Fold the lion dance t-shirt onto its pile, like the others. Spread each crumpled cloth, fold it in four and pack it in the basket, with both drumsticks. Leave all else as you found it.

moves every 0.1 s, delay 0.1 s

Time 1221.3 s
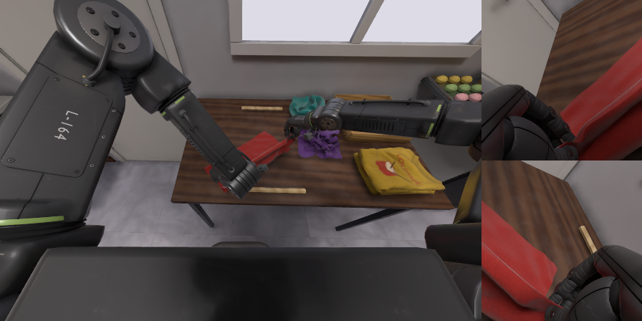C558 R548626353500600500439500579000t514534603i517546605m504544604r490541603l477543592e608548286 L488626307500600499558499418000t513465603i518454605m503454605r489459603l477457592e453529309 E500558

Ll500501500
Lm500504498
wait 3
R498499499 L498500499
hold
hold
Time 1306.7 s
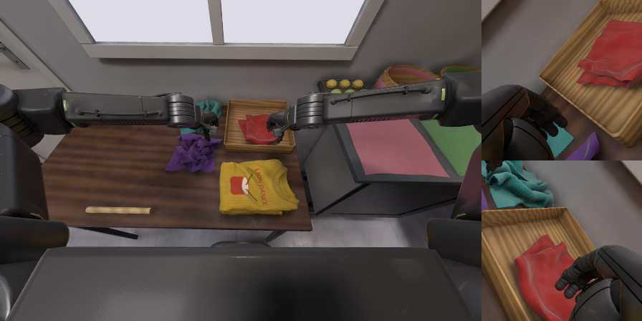C558 R528610342500600500464500593044t512511604i517568605m504567605r490568602l477570591e601537291 L475611347501600502471502404050t512492605i518429605m503430606r489429602l476427592e399547296 E500558

L532503534502493499500e541505525
L532504536502491499500e544506524
L531505538502490499500e545507522
L531506541502489500500e550508521
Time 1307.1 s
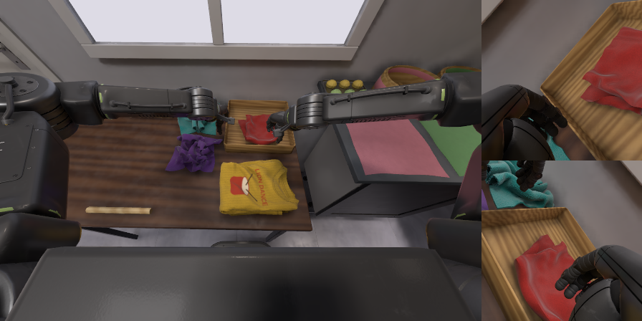C558 R528610342500600500464500593044t512511604i517568605m504567605r490568602l477570591e601537291 L484613357501600504478504403050t513492605i518429605m503430606r489429602l476427592e411549304 E500558

L531507545501488500500
L531510549501486500500
L529514550500485500500
L525517546501486500500
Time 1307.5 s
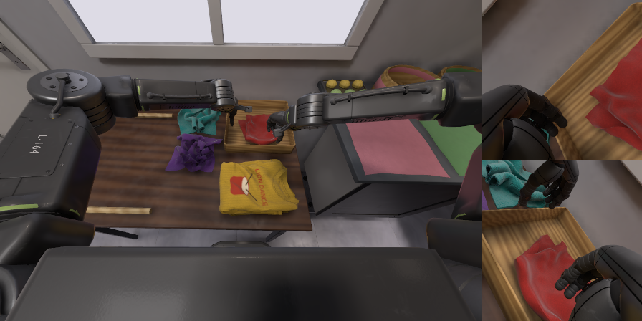C558 R528609342500600500464500593044t512511604i517568605m504567605r490568602l477570591e601537291 L493615368500600504488504401050t513492605i518429605m503430606r489429602l476427592e426552310 E500558

L520521537500488500500
L513524525500492500500
L507527514
L502531507500498500500
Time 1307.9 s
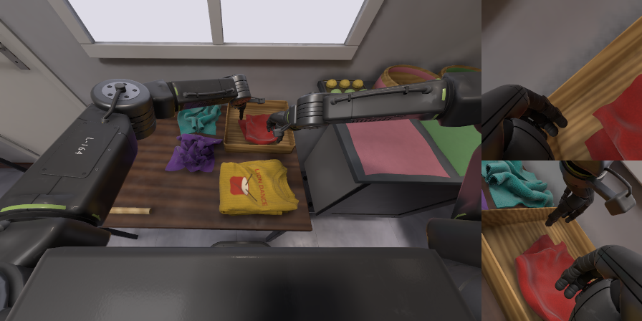C558 R528609342500600500464500593044t512511604i517568605m504567605r490568602l477570591e601537291 L501621383500600502503502400050t513492605i518429605m503430606r489429602l476427592e443558312 E500558

L500534503499499500500e519520496
L499534501
L500531500498500500500
L499522499
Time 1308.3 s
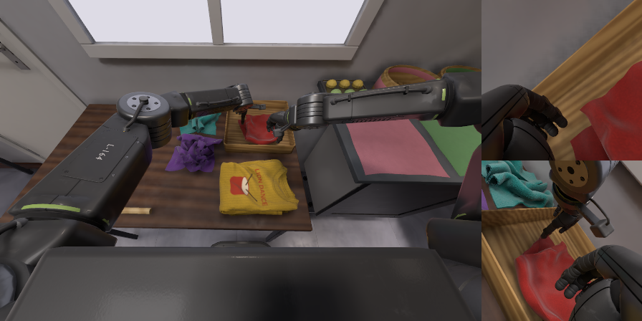C558 R528610342500600500464500593044t512511604i517568605m504567605r490568602l477570591e601537291 L502631385500600501505501400050t513492605i518429605m503430606r489429602l476427592e450564311 E500558

hold
hold
hold
hold
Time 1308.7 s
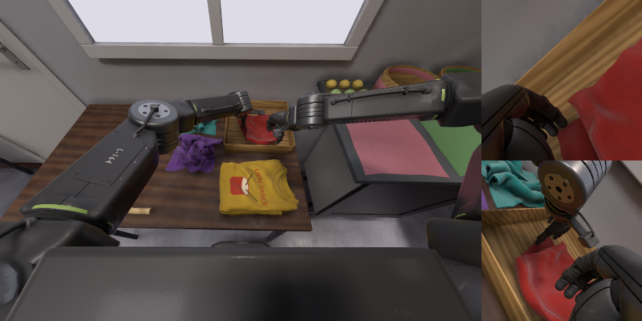C558 R528610342500600500464500593044t512511604i517568605m504567605r490568602l477570591e601537291 L502637385500600500505500400050t513492605i518429605m503430606r489429602l476427592e452568310 E500558

hold
L499501500t500498500m501501500r500503500l500503500
L499503500501500499500t500493500i500503500m501502500
L499505501t500498500i500502500
L499506501501501499500t500496500i500502500m500502500
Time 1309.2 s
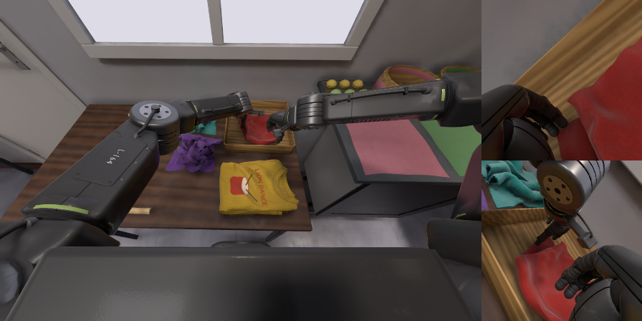C558 R528610342500600500464500593044t512511604i517568605m504567605r490568602l477570591e601537291 L502637385500600500504500400045t513489605i518431605m504431606r490432602l477430592e452568310 E500558

L499506501t500501500i500501500
L500506501
hold
hold
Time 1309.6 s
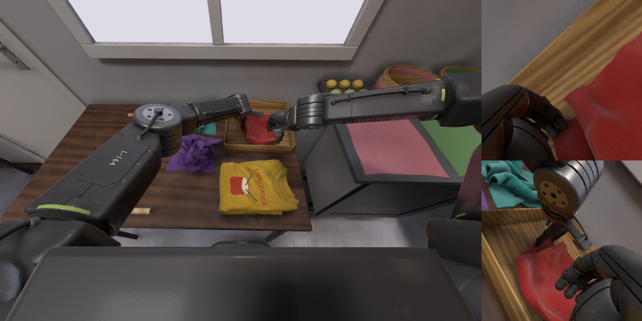C558 R528610342500600500464500593044t512511604i517568605m504567605r490568602l477570591e601537291 L502640386500600500504500400044t513488605i517432605m504432606r490432602l476430592e453570309 E500558

L499500499
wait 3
L499501499
L499502499
L499503499
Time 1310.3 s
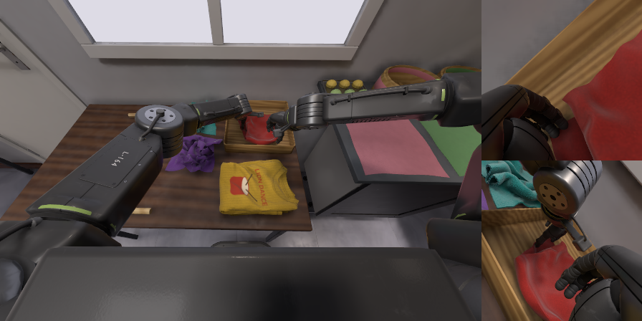C558 R528610342500600500464500593044t512511604i517568605m504567605r490568602l477570591e601537291 L502640386500600501504501400044t513489605i517432605m504432606r490432602l476430592e454570309 E500558

L499503498
L499504498
L499504498
hold
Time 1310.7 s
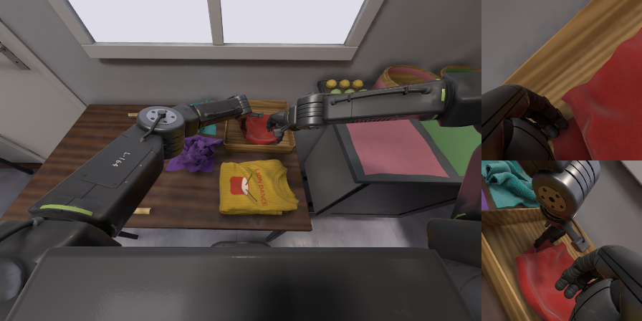C558 R528610342500600500464500593044t512511604i517568605m504567605r490568602l477570591e601537291 L502641386500600501504501400044t513489605i517432605m504432606r490432602l476430592e454571309 E500558

hold
hold
L499503498m499500500
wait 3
Lt500496500i500504500m500504500r500504500l500504500
Lt500490500i500510500m500510500r500510500l500510500
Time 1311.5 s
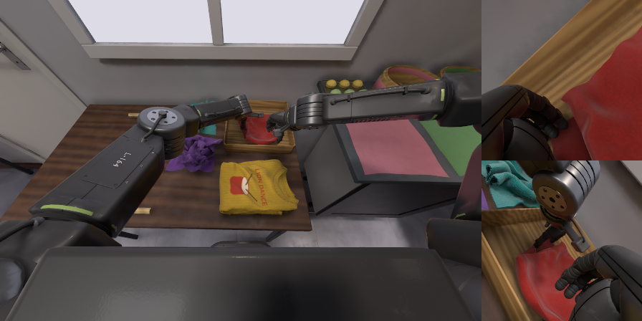C558 R528610342500600500464500593044t512511604i517568605m504567605r490568602l477570591e601537292 L502641387500600500503500400044t512489604i517432605m503432605r490432602l476430592e455571309 E500558

Lt500488500i500512500m500512500r500512500l500512500
Lt500488500i500512500m501511500r500511500l500511500
Lt501490500i500506500m501505500r500504500l501505500
Lt501496500i500504500m500503500r500503500l501503500
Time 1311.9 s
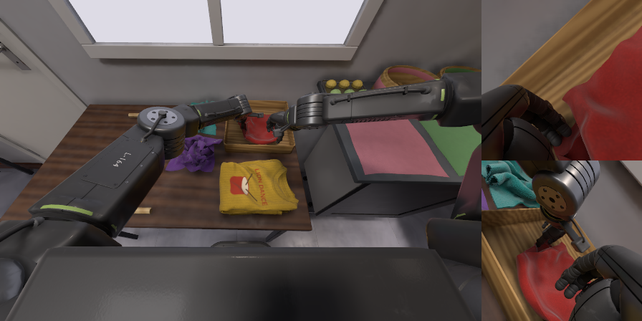C558 R528610342500600500464499593044t512511604i517568605m504567605r490568602l477570591e601537292 L502641387501600500503500400024t512481605i517443606m503444605r490444602l476442592e455571309 E500558

Lt501497500r500502500
Lt501490497i500507498m500503499r500507500l500507500
L499502499t502480494i500512496m500506498r500507500l500507500
Lt502481493m500506498r500506500
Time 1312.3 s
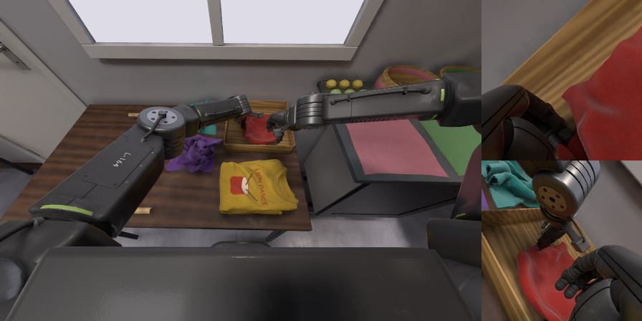C558 R528610342500600500464500593044t512511604i517568605m504567605r490568602l477570591e601537292 L502641387501600500503500400016t512477605i517448605m503447605r489448602l477447592e455571309 E500558

L499502499t501490497i500505498m500503499
Lt501498500i500502500m500501501r500502500l500502500
Lt500501501i500501501m500499501
L499502498t500502501i500500501m500500501r500502500l500502500
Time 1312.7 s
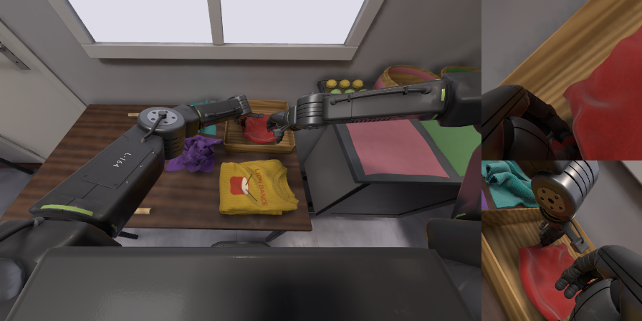C558 R528610342500600500464500593044t512511604i517568605m504567605r490568602l477570591e601537291 L502641386500600501504501400001t513466602i518454603m503452603r489454602l477452592e455571309 E500558

Lt500502501r500502500l500502500
L499503498t500502501r500502500l500502500
Lt500503501
Li500499501r500501500
Lt500504501
hold
L499503498l500501500
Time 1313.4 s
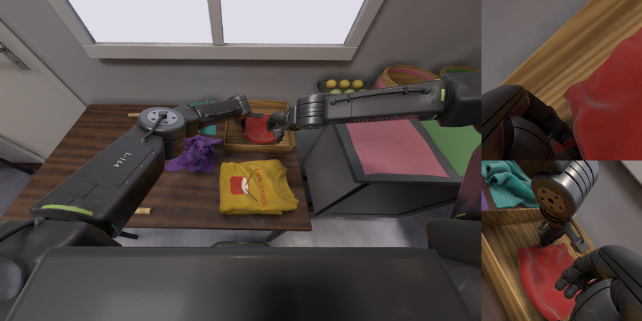C558 R528610342500600500464500593044t512511604i517568605m504567605r490568602l477570591e601537292 L502641387501600501504501400002t513469603i518455605m503452604r489457602l477455592e455571309 E500558

Lt500503501
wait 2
L499501498t500501501
Lt501496499i500502499m500502500
L499500498t501490497i500505498m500503499r500501500
Lt502486495i499508497m500505499
hold
Lr500501500l500501500
Lt502486495i500509497m500503499r500501500
Lm501504499l500502500
Lr500501500
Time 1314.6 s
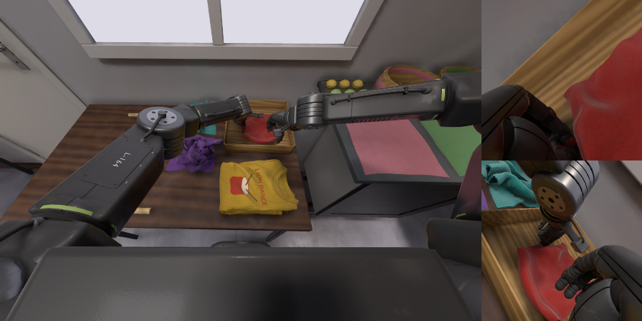C558 R528610342500600500464500593044t512511604i517568605m504567605r490568602l477570591e601537291 L502641386500600501504501400000t513467603i518455605m503455605r489459602l477457592e455571309 E500558

Lt502485494i499510496r500502500
Lm500504498l500501500
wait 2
L499495498
L499487498m500504498
L499477498501501500500
